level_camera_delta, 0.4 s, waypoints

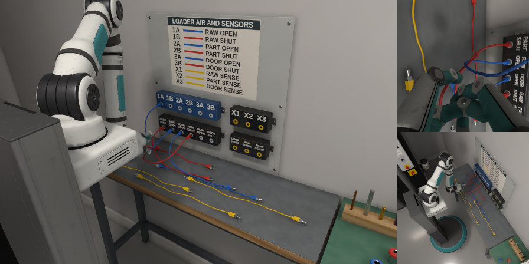R -266 648 1101, 14 67 73, 97 -23 2, 21, tips 0 -14 145, -14 4 120, 15 22 108, -9 12 146, 20 7 92. Base. Camera 1646, -2 46 89, 100 4 0

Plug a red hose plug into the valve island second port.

R503535516500498500501t500500500i499501498m500500500r500499500l500500502 B500500500
